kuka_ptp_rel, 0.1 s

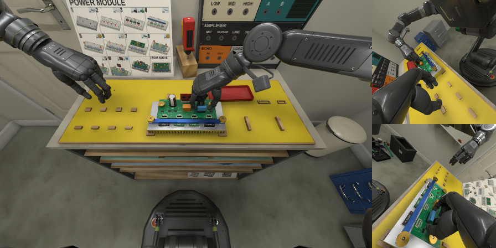R joints 121 41 -102 107 124 -53 -35, 458 -56 83, 0 2 -100, -1 100 2, 22, tips 15 21 124, 15 73 126, 6 43 74, -10 40 66, -21 40 59. L joints 126 65 -98 97 135 -86 -65, 444 268 146, 0 0 -100, 18 98 0, 34, tips 15 -22 124, 24 -71 125, 7 -71 125, -10 -40 66, -21 -39 60. Torso joints 149. Base. Head 0 45. Camera 180 1 410, 54 0 -84, 0 -100 0

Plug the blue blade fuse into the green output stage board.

R: PTP_REL {A1 0.44, A2 -0.11, A3 0.50, A4 -0.25, A5 0.40, A6 -0.66, A7 0.25}
R: GRIP(21.7)
L: GRIP(34.7)
